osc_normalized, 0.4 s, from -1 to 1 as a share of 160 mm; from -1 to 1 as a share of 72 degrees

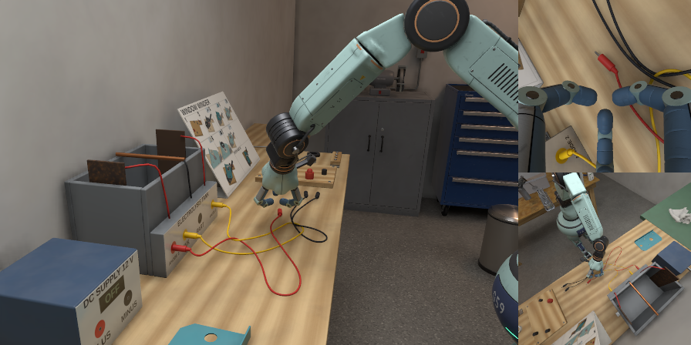R 525 -278 62, 9 -56 -82, -8 82 -57, 19, tips 0 -18 132, 15 9 132, -15 9 132. Camera 516 731 470, 5 -95 -31, -100 -6 1

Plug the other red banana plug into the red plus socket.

[-0.046, -0.106, -0.075, 0.005, 0.005, -0.044, 0.72, 0.000, 0.000, 0.000, 0.000, 0.000, 0.000, 0.000, 0.000, 0.000]
